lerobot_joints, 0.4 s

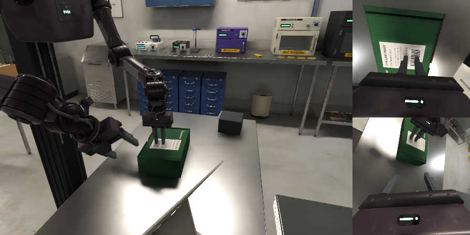R joints 1 49 -7 87 -70 1 -35, 450 -278 192, 25 64 -73, 81 27 52, 70. L joints 22 -7 -36 60 -30 -79 -19, 469 -46 88, 4 1 -100, -99 -11 -4, 18. Torso joints 940. Base. Camera 763 -754 544, -27 86 -42, 96 30 -1
{"right_j1.pos": 1.1, "right_j2.pos": 49.2, "right_j3.pos": -6.6, "right_j4.pos": 87.0, "right_j5.pos": -69.5, "right_j6.pos": 1.1, "right_j7.pos": -35.2, "right_grip.pos": 64, "left_j1.pos": 21.8, "left_j2.pos": -7.0, "left_j3.pos": -35.5, "left_j4.pos": 59.9, "left_j5.pos": -29.5, "left_j6.pos": -78.6, "left_j7.pos": -18.8, "left_grip.pos": 16, "t1.pos": 940.1, "forward.pos": 0.0, "left.pos": 0.0, "turn_left.pos": 0.0}

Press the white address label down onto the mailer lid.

{"right_j1.pos": 0.7, "right_j2.pos": 49.3, "right_j3.pos": -6.3, "right_j4.pos": 87.7, "right_j5.pos": -69.5, "right_j6.pos": 1.1, "right_j7.pos": -34.9, "right_grip.pos": 64, "left_j1.pos": 14.3, "left_j2.pos": -4.5, "left_j3.pos": -32.9, "left_j4.pos": 76.9, "left_j5.pos": -33.7, "left_j6.pos": -87.5, "left_j7.pos": -17.0, "left_grip.pos": 25, "t1.pos": 939.8, "forward.pos": 0.1, "left.pos": -0.1, "turn_left.pos": 0.0}
